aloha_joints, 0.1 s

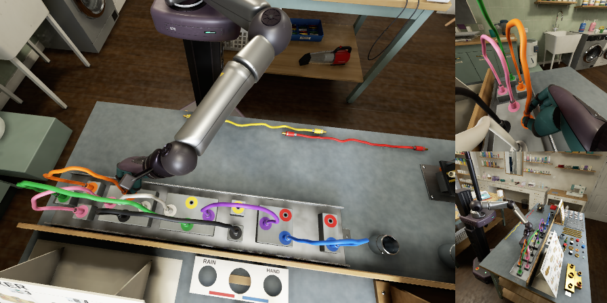R joints -47 95 -75 75 40 54 130, 646 -72 936, 50 -32 -80, -54 -84 0, 2, tips 18 35 124, 18 60 125, 7 45 62, -10 43 56, -22 42 51. Torso joints 803. Base. Camera 751 219 1506, -41 -5 -91, -13 99 1
[-0.827, 1.661, -1.316, 1.314, 0.699, 0.940, 2.273, 0.02, 0.018, 0.035, 0.124, 0.018, 0.060, 0.125, 0.007, 0.045, 0.062, -0.010, 0.043, 0.056, -0.022, 0.042, 0.051, 0.803, 0.000, 0.000, 0.000]

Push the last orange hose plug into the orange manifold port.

[-0.824, 1.663, -1.313, 1.309, 0.701, 0.940, 2.273, 0.00, 0.020, 0.059, 0.114, 0.020, 0.035, 0.114, 0.007, 0.045, 0.062, -0.010, 0.043, 0.056, -0.021, 0.041, 0.051, 0.803, 0.000, 0.000, 0.000]
